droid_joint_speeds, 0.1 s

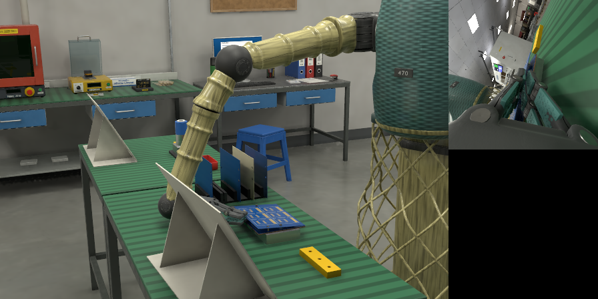R joints 86 17 -5 64 -123 105 101, 676 -269 852, -31 95 -4, 7 -2 -100, 5. Torso joints 818. Base. Camera 1854 771 1468, -71 -66 -25, -68 74 -2

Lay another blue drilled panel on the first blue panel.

[0.05, 0.05, -0.08, -0.08, -0.04, -0.01, -0.07, 0.93, 0.000, 0.000, 0.000, 0.00]
